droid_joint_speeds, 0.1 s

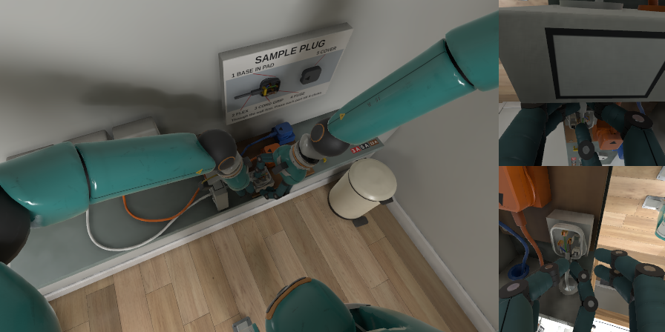R joints 134 37 -147 114 23 4 -30, 436 -59 67, 17 40 -90, -95 -15 -25, 30, tips 0 -24 145, 12 23 146, -12 23 147. L joints 108 39 -106 98 -78 43 77, 456 -15 52, 8 -28 -96, 100 5 7, 2, tips 0 12 146, 12 -5 147, -12 -8 146. Torso joints 482. Base. Camera 212 94 633, 43 -21 -88, -35 -93 5

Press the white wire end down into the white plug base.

[-0.08, -0.04, 0.01, -0.01, -0.02, -0.08, -0.01, 0.77, 0.000, 0.000, 0.000, 0.000, 0.000, 0.000, 0.000, 0.000, 0.000, 0.00, 0.01, 0.00, 0.00, 0.00, 0.00, -0.01, 1.00, 0.000, 0.000, 0.000, 0.000, 0.000, 0.000, 0.000, 0.000, 0.000, 0.000, 0.000, 0.000, 0.00]
